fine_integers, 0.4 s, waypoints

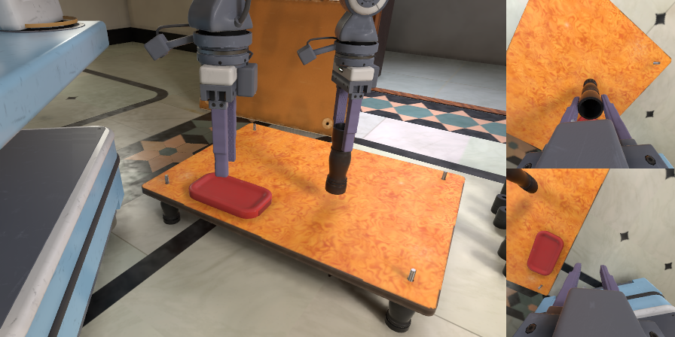R 559 -38 280, -1 -1 -100, -31 -95 1, 36. L 785 82 245, 0 0 -100, 0 -100 0, 40. Camera 526 -482 515, 14 86 -49, 99 -16 1
55932,-3818,27972,30902,-4993,-55,3630,78462,8200,24520,31371,2,21,4030

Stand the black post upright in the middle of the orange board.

55341,7294,19028,30098,-9127,31,3630,75776,16777,23603,31415,-2,-14,3539
